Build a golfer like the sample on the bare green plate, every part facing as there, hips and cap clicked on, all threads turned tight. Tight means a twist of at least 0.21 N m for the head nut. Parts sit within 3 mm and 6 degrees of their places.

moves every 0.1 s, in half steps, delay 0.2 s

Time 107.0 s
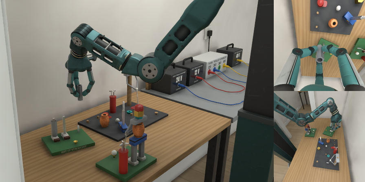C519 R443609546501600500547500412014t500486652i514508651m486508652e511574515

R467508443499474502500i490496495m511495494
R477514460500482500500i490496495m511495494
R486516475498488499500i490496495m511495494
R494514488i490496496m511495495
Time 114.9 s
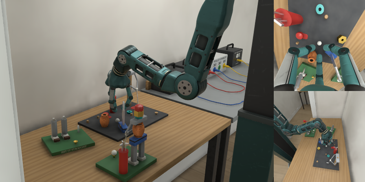C519 R480631563499600500558500419027t500478652i519511652m481511653e544588513

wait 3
R500512500
R500526500500502497500
R500540500
R498548499
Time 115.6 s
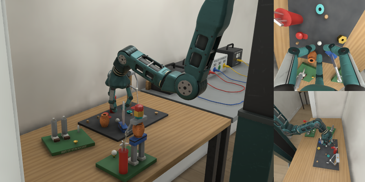C519 R480631563499600500558501419027t500478652i519511652m481511653e544588513

R498546499
R500536500t500503500i499499501m503499500
R500524500t500505500i497498501m504497500
R502514501t500505500i496498500
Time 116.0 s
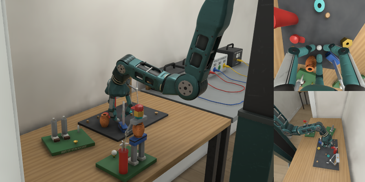C519 R480641563501600500557499418027t500478652i519511652m481511653e544588513

R500506500t500505500i495497500m505497500
Rt500503500i497498500m502499500
Rt500503499i495497498m505497498
Rt500505497i493496496m507496496
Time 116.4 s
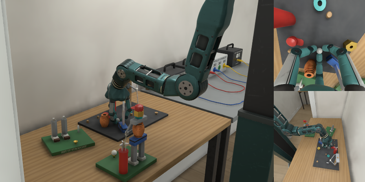C519 R480644563501600500557500418017t500483652i515509653m485509653e545588513

hold
Rt500505498i493496497m507496497
hold
hold
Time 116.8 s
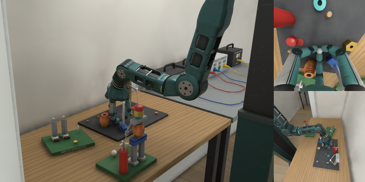C519 R480644563501600500557500418014t500485652i514508652m487508652e545588513

Rt500505498
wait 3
R500490500
R500482500
R500476500
R500478500
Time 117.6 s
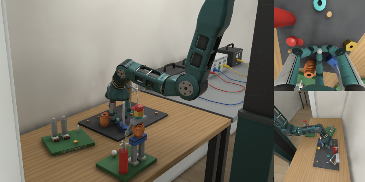C519 R480643563501600500557500418014t500485652i514508652m487508652e545588513

R500486500
hold
hold
hold
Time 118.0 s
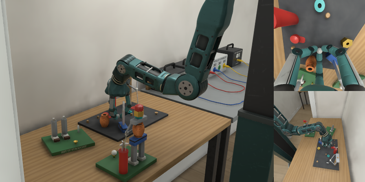C519 R480639563501600500557500418014t500485652i514508652m487508652e544588513

hold
R498486499
R496470495
R487454481
R475446463
R461448444500502500500
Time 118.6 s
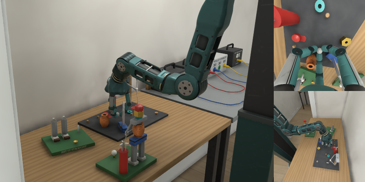C519 R479636563501600500557500418014t500485652i514508652m487508652e544588513

R454458434500508500500
R455472435500528500500
R460484443500552500500
R466492452498568499500
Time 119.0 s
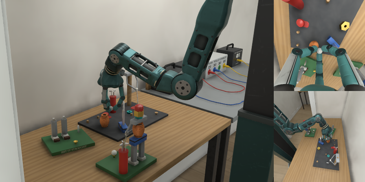C519 R472626552500600500555500417014t500485652i514508652m487508652e540587512

R471494458498576499500
R475494463500580500500
R477496467500578503500
R480498469500572514500
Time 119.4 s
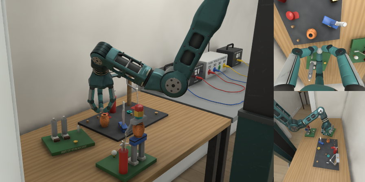C519 R465624541501600500513500401014t500485652i514508652m487508652e529584510

R482500470502566528500
R486502471499560543500
R488502472495554553500
R490504476487554554500
